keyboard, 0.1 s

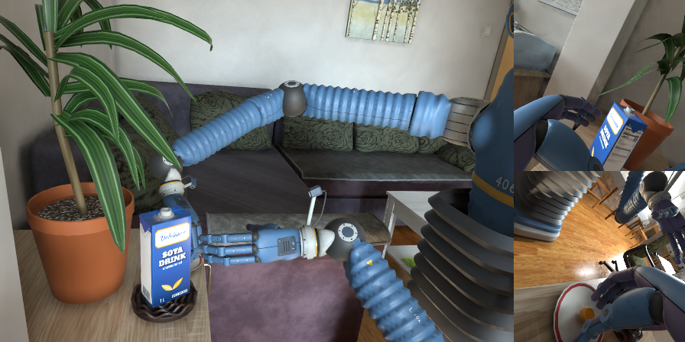R -155 528 833, -12 99 -13, 72 0 -70, 53, tips 15 6 144, 23 76 142, 6 73 142, -11 73 138. L -28 378 681, -80 27 54, 59 14 80, 116, tips 15 33 136, 23 -111 142, 6 -111 142, -11 -112 138. Camera 558, 3 33 95, 100 -9 0

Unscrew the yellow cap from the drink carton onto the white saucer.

R> d7 r11 w5 k1 j1 x9 thumb 1 11 2 index 0 -6 0 middle 0 -2 0 L> s1
